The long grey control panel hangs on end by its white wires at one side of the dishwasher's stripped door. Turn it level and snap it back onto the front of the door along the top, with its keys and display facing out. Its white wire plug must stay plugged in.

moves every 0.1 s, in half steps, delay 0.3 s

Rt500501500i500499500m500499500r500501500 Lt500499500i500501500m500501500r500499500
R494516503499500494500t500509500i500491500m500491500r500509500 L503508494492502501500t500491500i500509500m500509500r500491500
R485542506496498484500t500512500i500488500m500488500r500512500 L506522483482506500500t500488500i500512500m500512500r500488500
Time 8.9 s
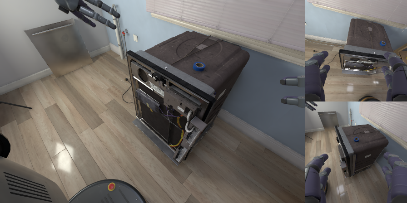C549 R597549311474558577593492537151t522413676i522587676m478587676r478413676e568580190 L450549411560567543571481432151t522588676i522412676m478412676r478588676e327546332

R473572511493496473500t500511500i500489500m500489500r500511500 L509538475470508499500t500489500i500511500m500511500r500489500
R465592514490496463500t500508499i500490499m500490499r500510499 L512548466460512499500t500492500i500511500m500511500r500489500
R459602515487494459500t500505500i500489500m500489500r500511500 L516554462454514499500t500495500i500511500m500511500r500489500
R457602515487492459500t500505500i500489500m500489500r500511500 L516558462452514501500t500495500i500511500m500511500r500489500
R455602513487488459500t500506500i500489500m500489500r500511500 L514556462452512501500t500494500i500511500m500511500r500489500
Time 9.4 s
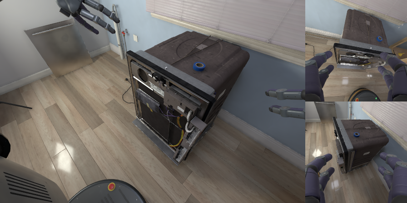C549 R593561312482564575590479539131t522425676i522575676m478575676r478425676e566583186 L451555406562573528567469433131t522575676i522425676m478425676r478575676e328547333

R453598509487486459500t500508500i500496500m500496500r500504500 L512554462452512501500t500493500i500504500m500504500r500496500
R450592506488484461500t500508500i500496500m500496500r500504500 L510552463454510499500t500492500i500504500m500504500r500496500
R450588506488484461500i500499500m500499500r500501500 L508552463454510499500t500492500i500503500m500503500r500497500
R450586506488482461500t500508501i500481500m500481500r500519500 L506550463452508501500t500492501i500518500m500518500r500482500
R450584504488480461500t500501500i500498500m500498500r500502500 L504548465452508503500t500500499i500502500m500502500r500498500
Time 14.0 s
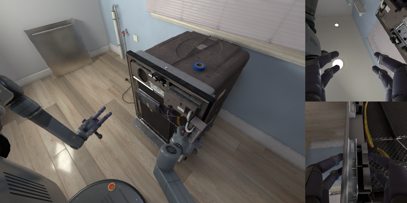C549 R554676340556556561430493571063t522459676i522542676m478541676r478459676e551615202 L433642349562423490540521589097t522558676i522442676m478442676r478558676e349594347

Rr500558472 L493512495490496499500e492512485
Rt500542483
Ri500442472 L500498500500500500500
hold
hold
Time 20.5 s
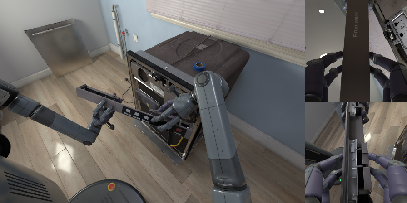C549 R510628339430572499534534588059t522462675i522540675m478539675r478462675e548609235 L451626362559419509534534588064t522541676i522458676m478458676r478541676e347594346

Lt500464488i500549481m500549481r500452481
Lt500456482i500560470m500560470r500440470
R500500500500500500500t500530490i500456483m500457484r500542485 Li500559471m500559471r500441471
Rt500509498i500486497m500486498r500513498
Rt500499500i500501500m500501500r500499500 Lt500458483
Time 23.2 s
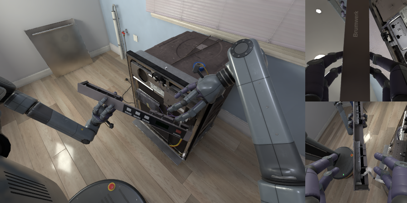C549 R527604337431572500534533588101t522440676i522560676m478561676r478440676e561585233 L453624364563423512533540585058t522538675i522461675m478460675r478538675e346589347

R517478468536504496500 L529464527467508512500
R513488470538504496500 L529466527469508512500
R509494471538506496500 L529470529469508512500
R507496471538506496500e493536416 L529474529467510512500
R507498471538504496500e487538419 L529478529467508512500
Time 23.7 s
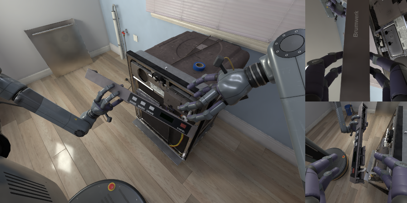C549 R536588329434571523539505592101t522440675i522560676m478561676r478440676e566583217 L461614373576441527530569566058t522539675i522461675m478460675r478538675e343571351

R507500471538504496500e486526415 L530482531467508512500
R509500473536506496500 L532486533467508512500
R509498473536506496500 L532490533467508512500
R507498471538504496500 L530494533467508510500
R505500473538504496500 L530500535467508510500
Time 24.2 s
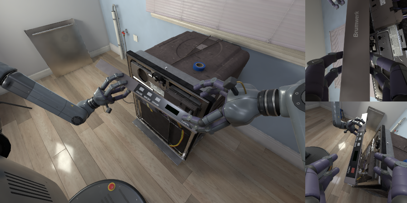C549 R538587323440561551543471585101t522440675i522560676m478561676r478440676e565591193 L470610382586463534522588542058t522539675i522461675m478460675r478538675e343553352

R506500479530504497500 L530504535467508512500
R504500483522502498500 L530506535467506512500
R503500492512502499500 L526508531469506510500
L521508524473506507500
L514504517480502504500
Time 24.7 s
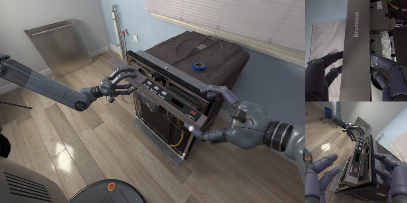C549 R541586317445544571545444570101t522440675i522560676m478561676r478440676e558592171 L479612391593486534509598515058t522539675i522461675m478460675r478538675e343544350

L509500511488500501500
L504500504492500499500
hold
L500496498493498493500
hold
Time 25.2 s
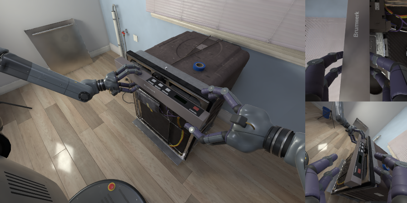C549 R541586316445542572545442568101t522440675i522560676m478561676r478440676e557592167 L483614396595500531501600500058t522539675i522461675m478460675r478538675e343542350

L502496498493498493500
R500498498
hold
hold
hold
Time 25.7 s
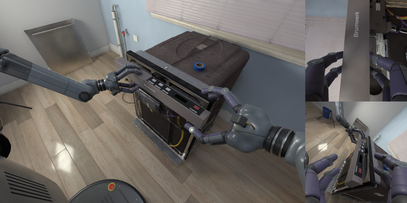C549 R541586316445542572545442568101t522440675i522560676m478561676r478440676e557592167 L483614396595499531502600498058t522539675i522461675m478460675r478538675e343543350

R500498498
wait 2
L502496502
L512496513495498493500
L521496524i500558473
L523498526
L521498522495496494500
L516498518
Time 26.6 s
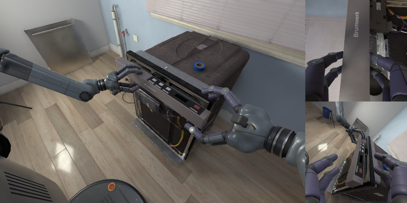C549 R541586316445542572545442568101t522440675i522560676m478561676r478440676e557592167 L484614396595499531502600498058t522539675i522461675m478460675r478538675e343544350

L512500517498496496500
L498500520498496498500
L487500524
L481498526
L481496524
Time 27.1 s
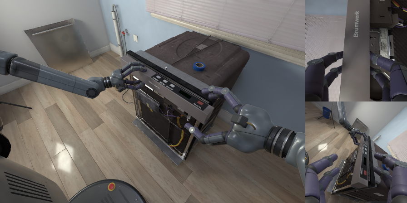C549 R541586316445542572545442568101t522440675i522560676m478561676r478440676e557592167 L489615403595498532502600499058t522539675i522461675m478460675r478538675e344552352

L486496518
L491498511
L497498506
hold
hold
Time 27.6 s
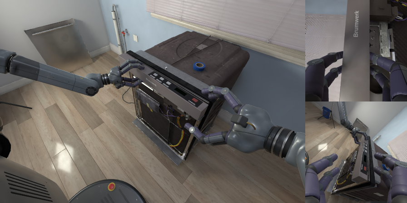C549 R541586316445542572545442568101t522440675i522560676m478561676r478440676e557592167 L486615408595499531501600499058t522539675i522461675m478460675r478538675e343550352

hold
L500496504497490494500
L500496504497488494500
L503496506
L505496509
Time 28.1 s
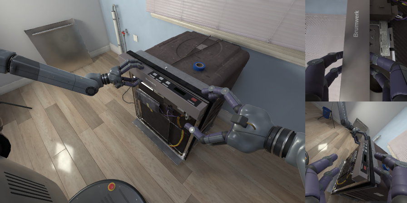C549 R541586316445542572545442568101t522440675i522560676m478561676r478440676e557592167 L485615409595499531501600499058t522539675i522461675m478460675r478538675e343550352

L507496511
L507496511
L509496511
L512496513
L514496521
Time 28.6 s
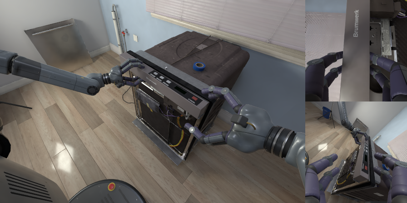C549 R541586316445542572545442568101t522440675i522560676m478561676r478440676e557592167 L486615411594499533502600499058t522539675i522461675m478460676r478538675e344552352

L519496526498494496500
R502502502 L519496526
L515496522498494496500
L508496513495496494500
L500496504495496494500
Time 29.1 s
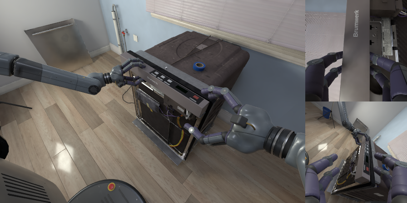C549 R540585316445542572545441568101t522440675i522560676m478561676r478440676e557592167 L487615412595499532502600498058t522538674i522461675m478460675r478538675e344555352

L494496497495496494500
L487496493
L491496495
hold
L498496498
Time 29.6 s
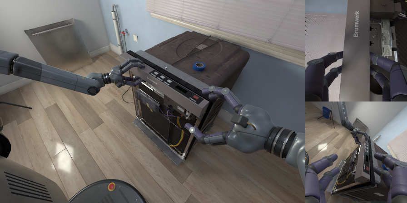C549 R541586316445542573545442568101t522440675i522560676m478561676r478440676e557592167 L486615411595498531503600498058t522539674i522461675m478460675r478538675e344553352

hold
hold
R502500498 L500498496496494496500
L499498494498490496500
L502496496498492496500
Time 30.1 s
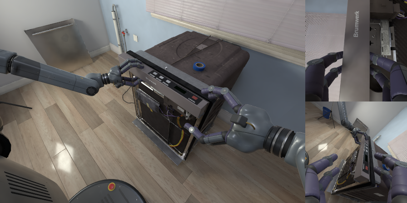C549 R541586316445542572545442568101t522440675i522560676m478561676r478440676e557592167 L485615410595498532503600498058t522539674i522461675m478460675r478538675e344551352

L504496504
L507498509
L507498509
L507496509
L509496509
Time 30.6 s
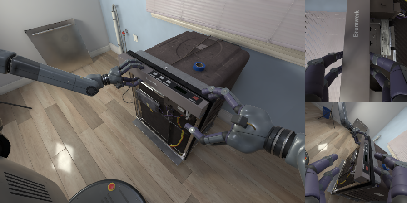C549 R541586316445542572545442568101t522440675i522560676m478561676r478440676e557592167 L485615410594498534502600499058t522539674i522461675m478460676r478538675e343551352

L511498511
L514498517
R500500502 L519498524
L525498529
L523498528
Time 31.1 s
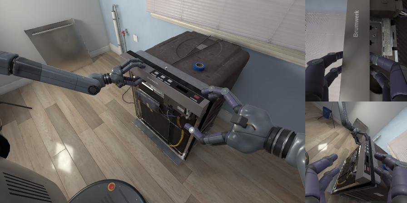C549 R540586316445542572545442568101t522440675i522560676m478561676r478440676e557592167 L487615411594498534502600498058t522538674i522461675m478460675r478538675e344554352

L519498522
hold
hold
L510498513496498496500
L502500504496500496500
L498500498
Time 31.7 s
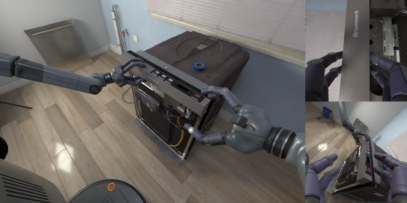C549 R540585316445542573545441568101t522440675i522560676m478561676r478440676e557592167 L488615412594498533503600498058t522538674i522461675m478460675r478538675e344557353

L493500495
R500500498 L491498493
R498500498 L489496493
L492496497
L498498498495498494500
